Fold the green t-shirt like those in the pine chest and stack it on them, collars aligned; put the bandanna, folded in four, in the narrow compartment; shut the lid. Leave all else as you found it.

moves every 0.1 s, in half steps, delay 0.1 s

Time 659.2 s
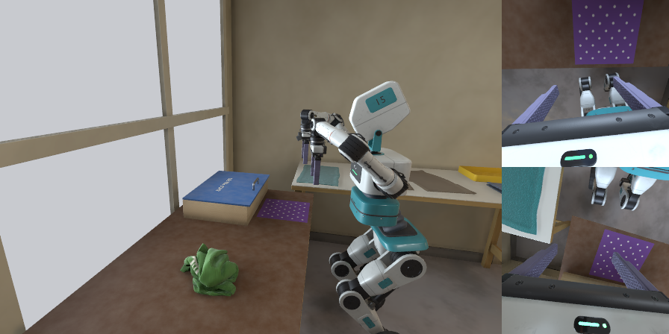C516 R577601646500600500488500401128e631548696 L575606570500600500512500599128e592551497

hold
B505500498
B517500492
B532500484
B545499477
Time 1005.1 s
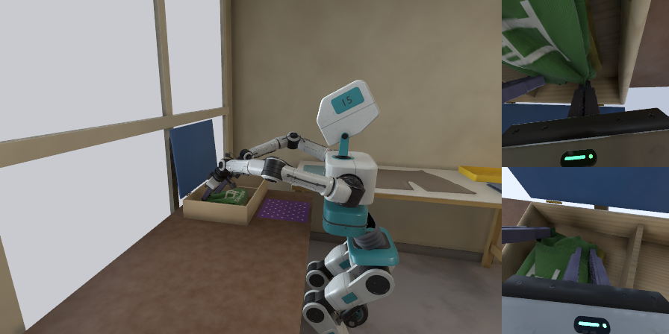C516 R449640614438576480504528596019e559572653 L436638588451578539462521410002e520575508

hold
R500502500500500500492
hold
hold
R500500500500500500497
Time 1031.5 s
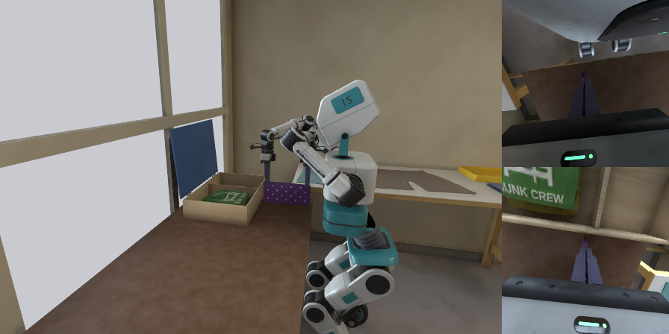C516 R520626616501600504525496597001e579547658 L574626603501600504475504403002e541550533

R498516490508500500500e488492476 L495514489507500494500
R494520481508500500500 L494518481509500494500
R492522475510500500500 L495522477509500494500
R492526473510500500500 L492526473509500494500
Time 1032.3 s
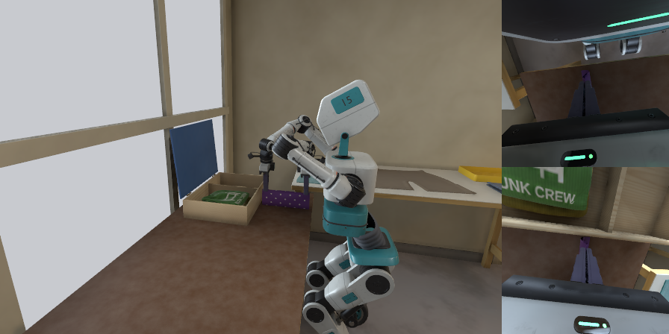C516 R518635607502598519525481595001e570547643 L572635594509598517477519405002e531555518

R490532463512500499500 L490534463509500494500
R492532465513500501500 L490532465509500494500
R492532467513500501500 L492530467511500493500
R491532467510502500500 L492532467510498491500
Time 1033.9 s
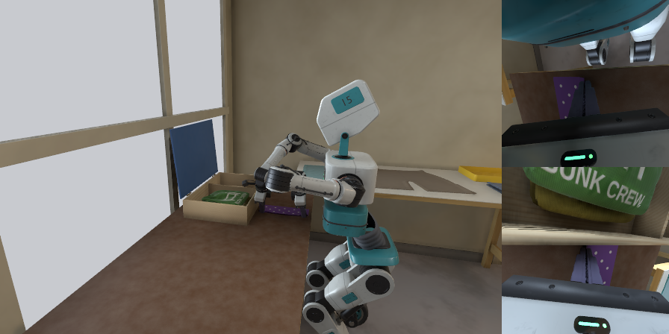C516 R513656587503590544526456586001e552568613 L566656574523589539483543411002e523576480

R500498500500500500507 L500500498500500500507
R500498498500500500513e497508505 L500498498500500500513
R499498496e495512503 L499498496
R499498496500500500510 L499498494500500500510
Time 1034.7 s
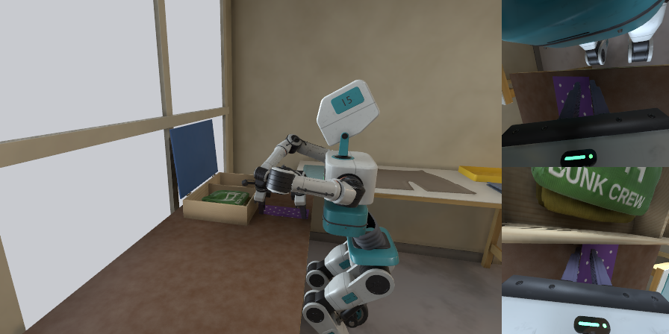C516 R512654584503590544526457587021e552569612 L566654571523590538483542411022e524575477

R495468485490500502500 L495468485492502502500
R494462483490500502500 L496464482492502502500
R497474488 L499476488
L499492496498500500500
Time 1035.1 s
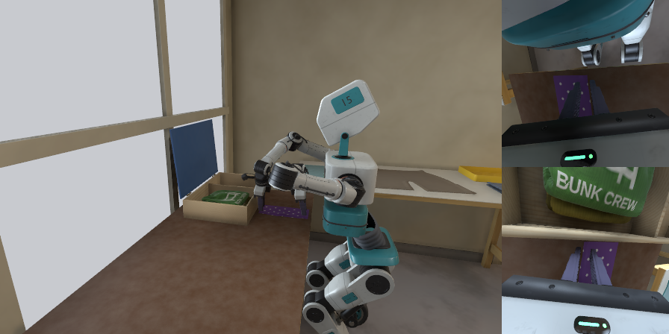C516 R512648581502592538526463589021e553566614 L565648568522592534482538409022e526572476

hold
hold
hold
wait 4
R511484522489508505503 L496490499494492499503
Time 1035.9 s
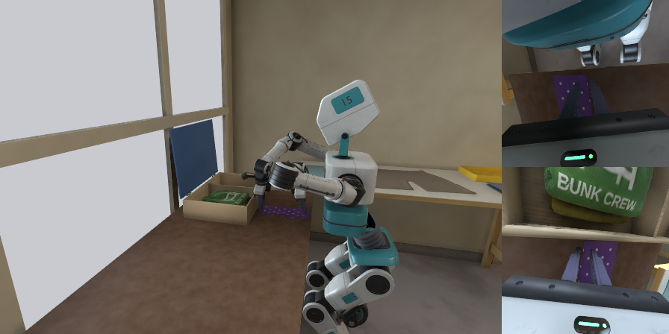C516 R511648581502592538526462589021e553566614 L565647568522592533482537409022e526571475

R524470542479516509504 L491480496488482501504
R531466548476520510500 L487476499484480502500
R530470540475520508506 L487480497484480500506
R525478537475522508500 L485486499485480499500
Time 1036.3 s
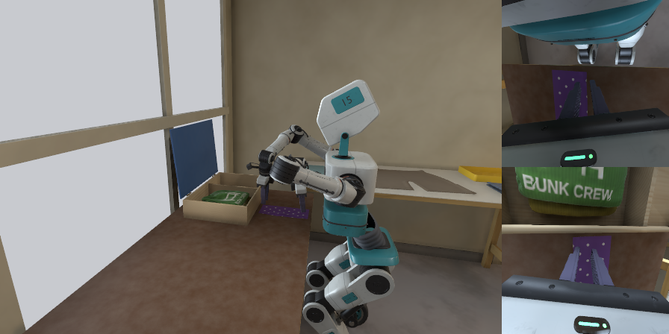C516 R517641590499598522540480589027e560557635 L562643567518595526496527404028e527565479

R526486533477522507500 L486490501485480499500
R527494531482524504500 L486494501489476498500
R527498529486528501500 L484498504493474497500
R525502527488530501500 L485500505495472497500e508482508
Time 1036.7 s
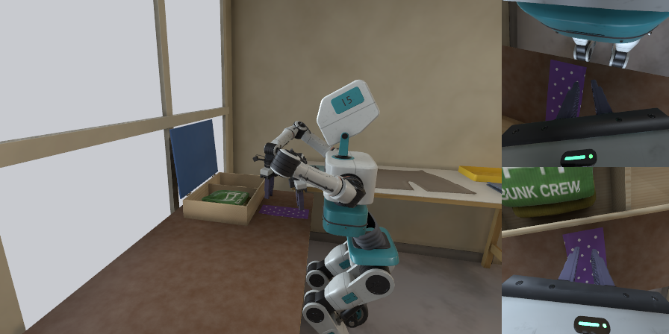C516 R522639597498600508555494583027e566556649 L560641567515597521511520403028e528562482

R525502529490528502503 L485502507493470497503
R527502527490528502500 L483500508496472499500
R526502523490530500500 L483500508495472497500
R525502519488530501500e534496533 L483500508495472497500
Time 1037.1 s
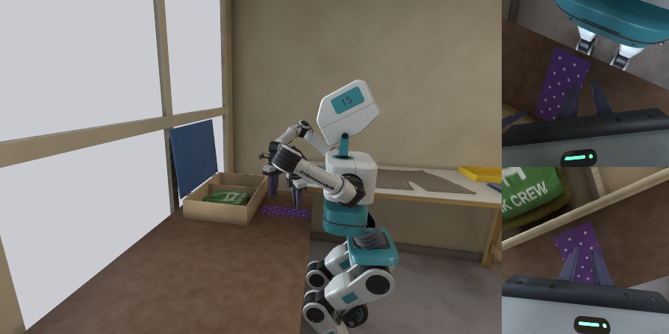C516 R528639603497600500572502569027e573555660 L556641569513597521532516407028e529559484

R522502514488530501504 L482500510495472497504
R521502510488528503500 L482500510496472499500
R519504504490528502500 L482500510496470499500
R519504502493530497500 L484500510495470497500
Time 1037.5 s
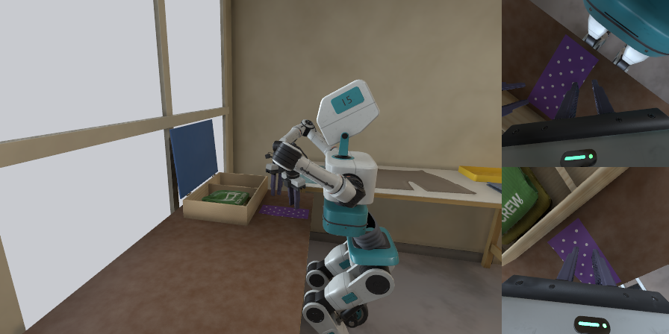C516 R533640605494600492586509550031e581555668 L552641571510598519553511416032e530557486

R518506500495532495500 L484502510495470497500
R518506498497530495500 L482504512496470499500
R520506498497530497500 L484506512496470499500
R520510498497532497500 L482508512495468497500
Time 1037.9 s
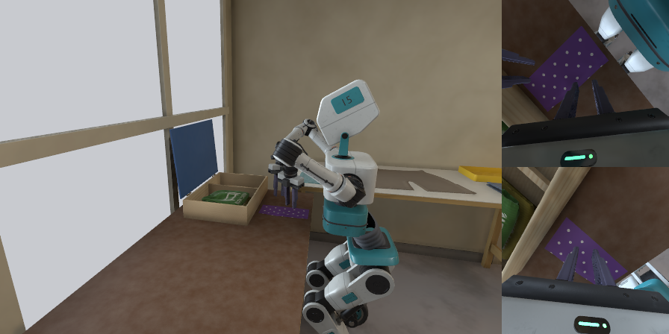C516 R537641605495599489596508525031e585554670 L548642573508598518573507432032e531553491

R518512498497532495500 L483508514495468497500
R518512496497530495500 L483510514496470499500
R520512496497530495500 L483512514496470499500
R520512496497530495500 L481512517496470499500
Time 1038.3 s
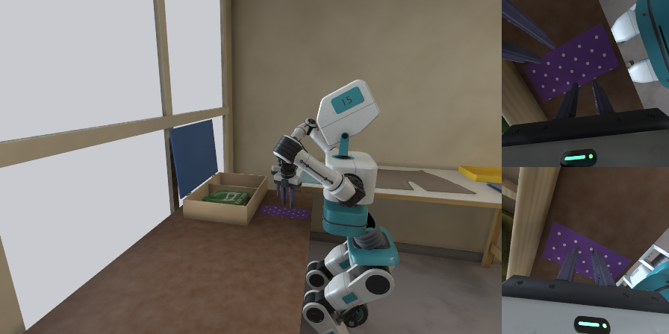C516 R541644605496599488600505504031e586553670 L545644576506599516586503449032e531552495

R518514496497532495503 L483512516496470499503
R518516496497532495500 L483512516498468498500
R518514496497528497500 L483512516498470498500e511488528
R511508495500516498500 L488508511498482498500e511488522
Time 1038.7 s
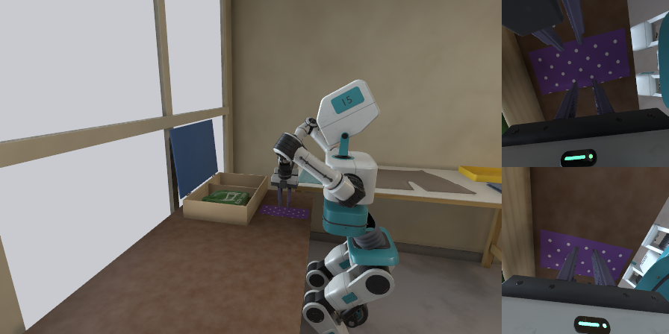C516 R545647604497599487598501480031e587552670 L541647580504599514596501471032e532551500

R504502499500506498500e501494496
hold
hold
hold
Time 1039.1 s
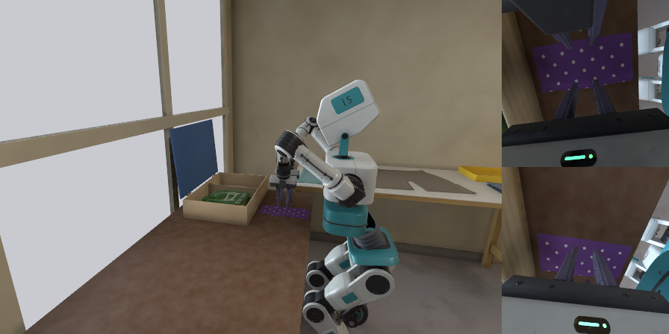C516 R546648603497599486597500475034e587551670 L540648581503599514597500476035e533549503

hold
R500516498502500500500 L503518503498504500500
R498532498504500499500 L503534505496506501500
R498536498504500499500 L503536505497508503500
R498530498504500499500 L501528504497506503500
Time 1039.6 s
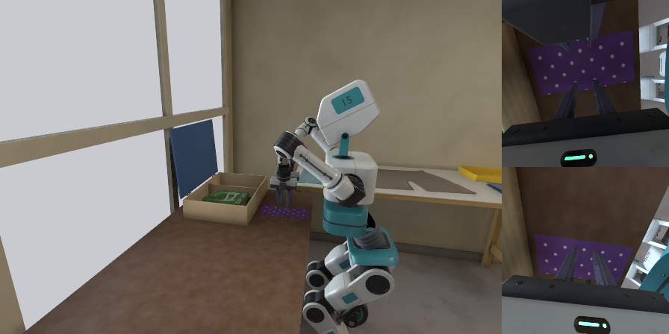C516 R546651603498599488597499475034e585552668 L540651581503599512596500473035e532551506

R502524500 L502524502
R500522500 L500522500
R500516500 L500516500500502500500
R500510500 L500510500e502498508
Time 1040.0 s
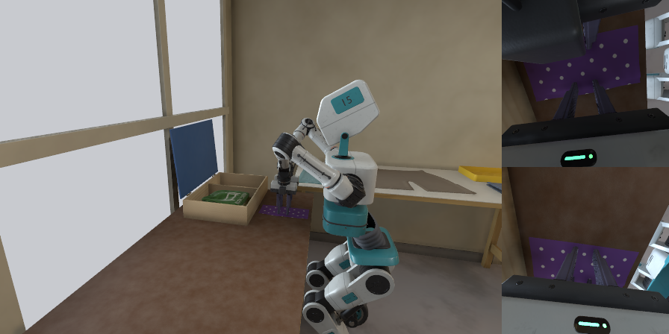C516 R546658603498599490597499475034e581553666 L540658582503599510596501471035e531553510

R500506500 L500506500500500500500
hold
hold
R500504500500500500496 L500504500500500500496
hold
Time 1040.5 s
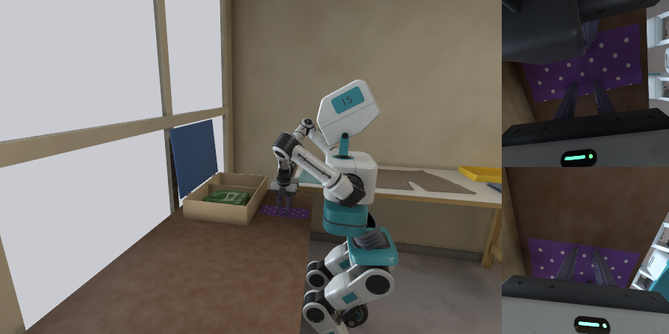C516 R546658603498599490597500475034e580553666 L540658582503599510595500470035e532552511

hold
hold
hold
hold
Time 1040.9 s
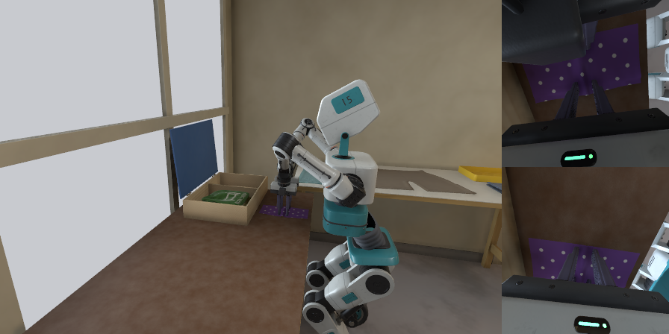C516 R546658603497599490597500475031e580553665 L540658582503599510595500470031e532552511

R500504502500500500495 L498504500500500500495
hold
hold
R500504502500500498495 L500504500500500500495
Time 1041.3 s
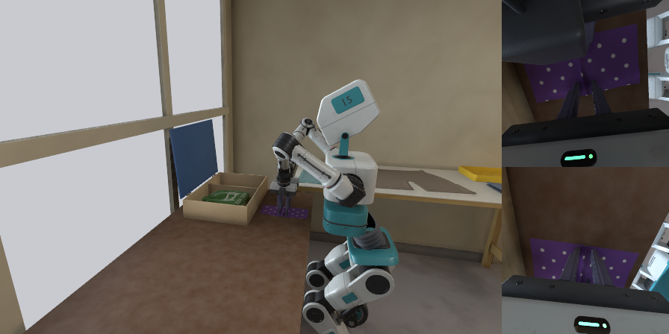C516 R546658603497599490597500475026e581553665 L540658582503599510595500470026e531552511

hold
R500504500500500500500
R500504500500500500495 L500504500500500500495
hold
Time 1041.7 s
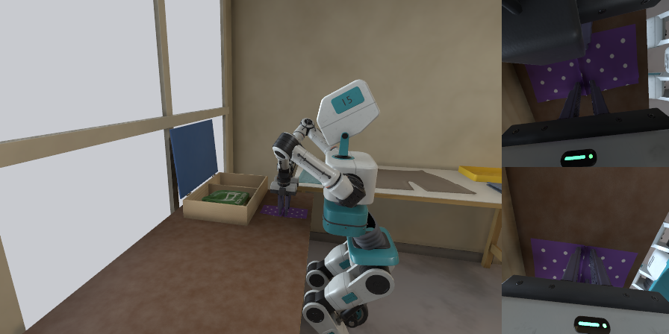C516 R546658603498599490597500475021e580553666 L540658582503599510595500470021e532552511

R500504502500500500495 L500504500500500500495
hold
hold
R502504502500500498497 L498504498500500500497
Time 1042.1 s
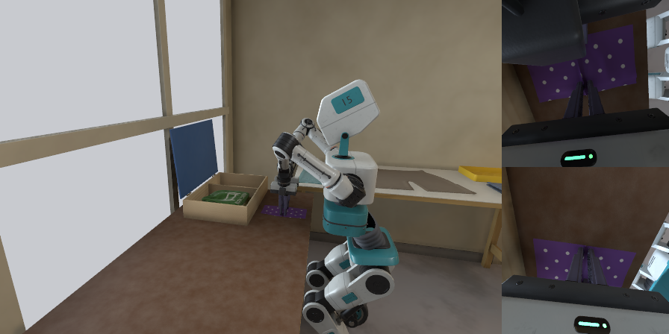C516 R546658603497599490597500475011e581553666 L540658582503599510595500470011e532552511

hold
R500504500500500500500
R500504500500500500495 L500504500500498500495
hold
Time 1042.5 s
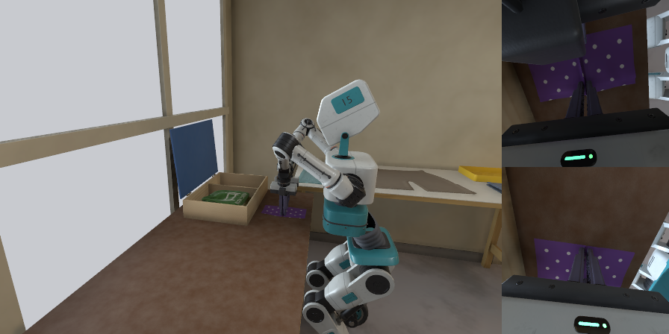C516 R546658603497599490597500475006e581553666 L540658582503599510595500470007e532552511

L500504500500500500500
hold
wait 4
R500490502 L500490500
R500478502 L500478500
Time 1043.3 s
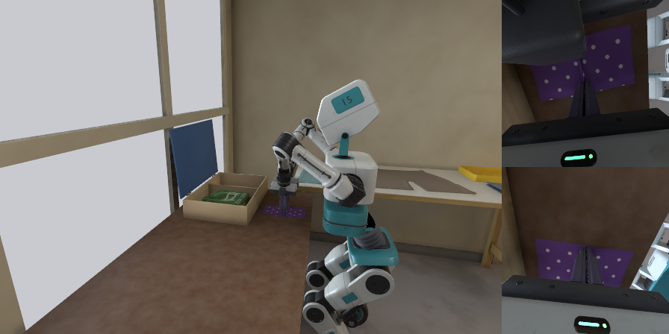C516 R546658603498599490597500475002e581553666 L540658582502599510595501470002e532552511

R500470500 L500470498
R500468500 L500468498
R500468500 L500468500
R500472500 L500472500
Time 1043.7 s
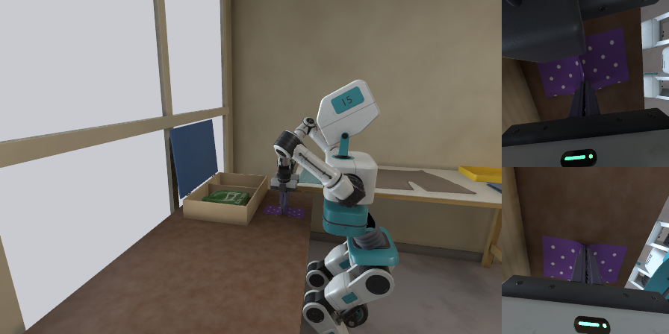C516 R546651603498599490597500475002e584551667 L540651582503599510596501470002e533549508

R500484500 L500484500
hold
R500500500 L500500500
hold
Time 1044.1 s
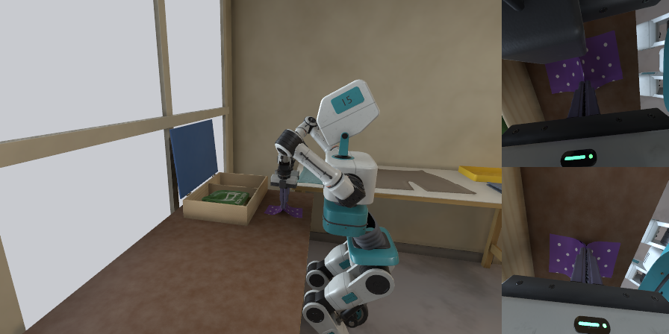C516 R546648603498599490597500475002e585551667 L540648582503599510596501470002e534549507

R500496500 L500496500
R500474502 L500474500
R498448502 L498450500
R498440502 L500440500
R500444502 L498444502
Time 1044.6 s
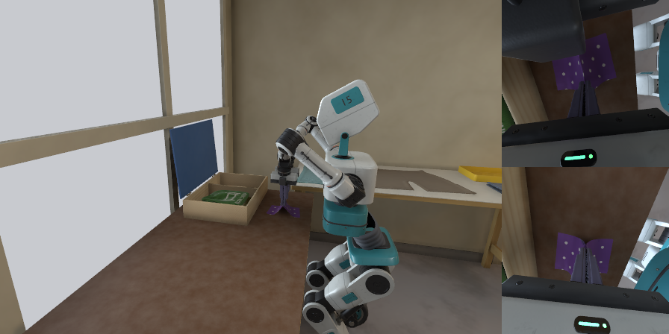C516 R545642603497599490597500475002e588549668 L540643582502599510595501470002e535547505

R499450504500500502500 L497448505500502502500
R497454505 L497452505501502504500
R495456505503500503500 L497456505501502504500
R494456508503500503500 L495458505501502504500
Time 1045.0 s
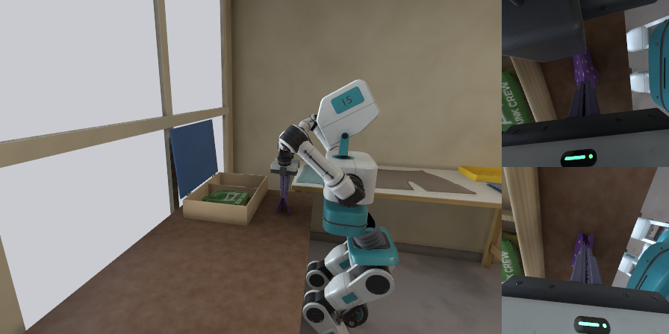C516 R545631604496599490597501475002e593547669 L540631583501599511595502470002e538543503

R490456509501496504500 L492456508501498504500
R486456509501494504500 L488454509499496504500
R480456511501492504500 L484456510499494504500
R474456514501492504500e507492494 L478456513501494504500
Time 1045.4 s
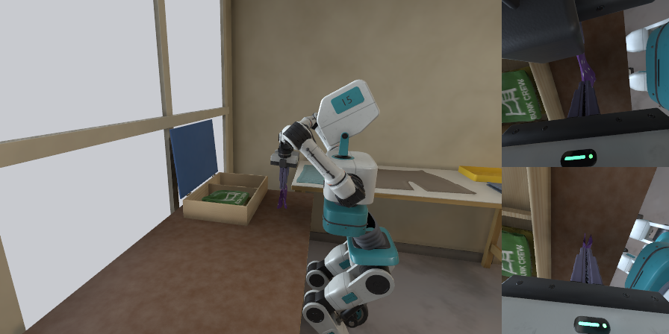C516 R543621606493599491597504478002e596545669 L538621584498599511595505470002e541541503

R469456515501492504500 L474456514501494504500
R465458516501492504500 L471458515499494504500
R461464517501494504500 L469464517499494504500
R459468519501494504500 L468468520501494506500
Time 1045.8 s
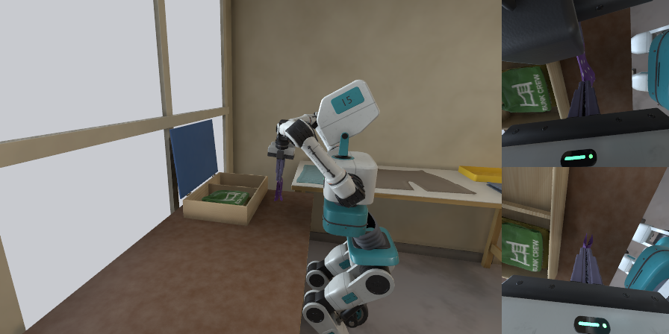C516 R536611609491599490598507484002e596544668 L532611587495599511596508475002e543539505

R455474520501490506500 L464472521501492506500
R452478523502486508500 L462476521502490508500
R447480526502484508500 L456482524500490508500
R441482528502484508500 L453482527500488508500
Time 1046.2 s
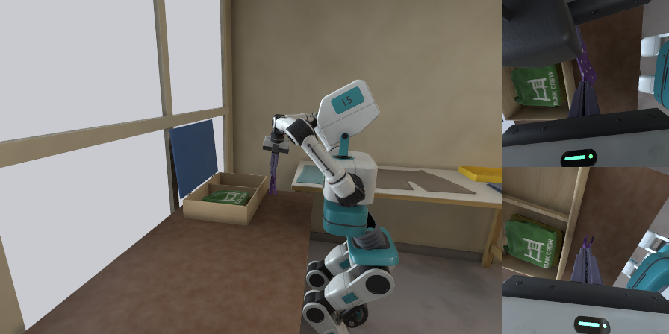C516 R526605613488599490599511491002e593545667 L525604592490599511597512481002e544538510

R433486531500486508500 L447486530502488508500
R435490531500488508500 L449488530502490508500
R461494519501492506500 L467494518501494506500
R487498507
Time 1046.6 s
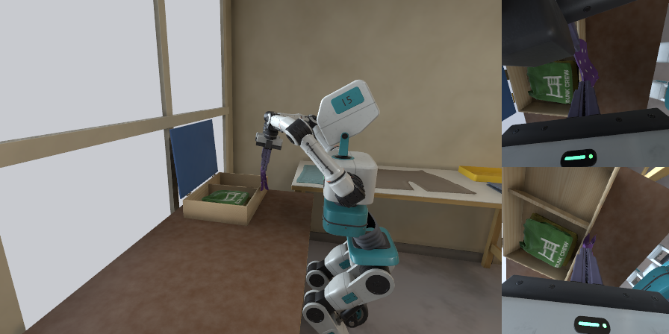C516 R513601620484598488599516502001e587548666 L514601598484598510598517489002e544540519

hold
hold
hold
L500500500 B500500496
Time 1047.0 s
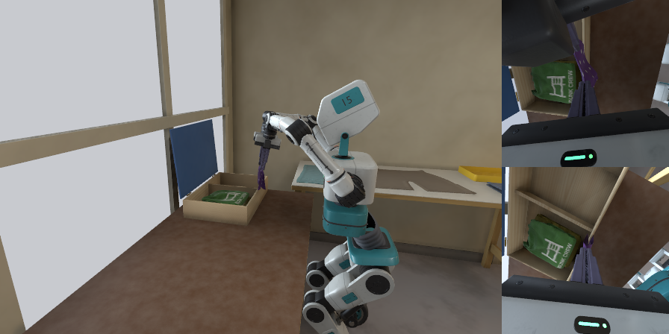C516 R511601621483598489598517504001e586548665 L512601598482598510598519490002e544540519

B500500484
B500500467
R503500503 L503500503498500500500 B500500452
B500500442
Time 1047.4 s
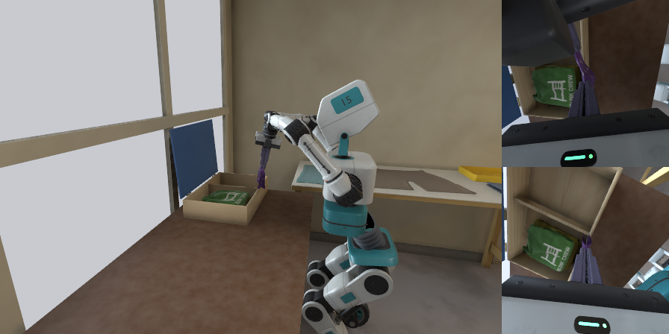C516 R514601626483598490599517499001e592548667 L514601604483598511597519485002e542540523

B500500438
B500500442
R500500500 B500500452
B500500466
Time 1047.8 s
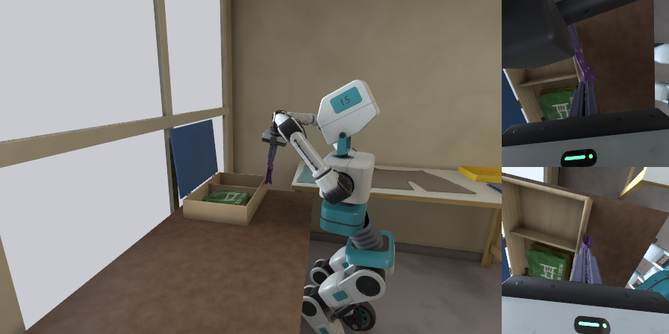C516 R529601645481598493597517481001e613548671 L525601623485598513593519467002e538540539

L498500498 B500500484
R498500498
hold
hold
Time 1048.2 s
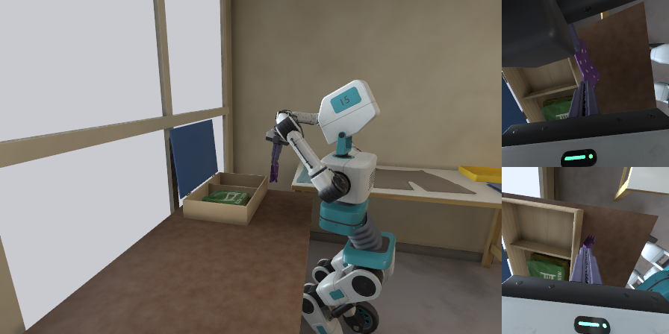C516 R535601650481598494595517475001e620548671 L529601629486598514590519462002e537540544

hold
hold
hold
R476500512501500504500 L476500512501500504500
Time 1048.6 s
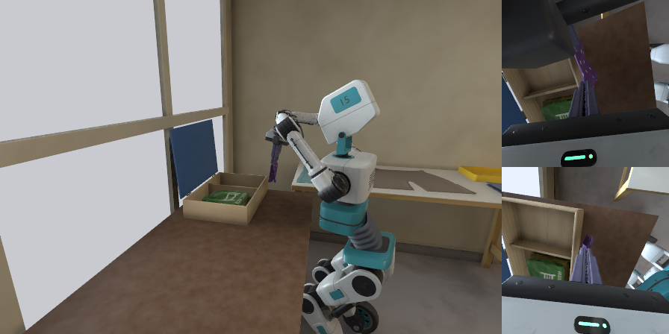C516 R534601650481598494595517475001e619548671 L529601628486598514591519462002e537540544

R454500525501500506500 L454500523501500506500
R445502529502500508500 L445500527502500508500
R445500527504500509500 L447500526502500510500
R446498525504500509500 L448498524504498509500
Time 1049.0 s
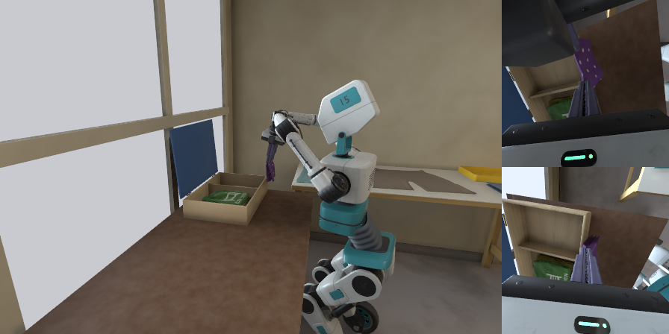C516 R526601654478597495595520475001e614550670 L521601632483597515590522462002e537543548

R446498525502500510500 L447500520504498507500
R446500523502500510500 L445500519502500508500
R447500518504500509500 L447502518502500510500
R446502516504500509500 L446504516503500512500
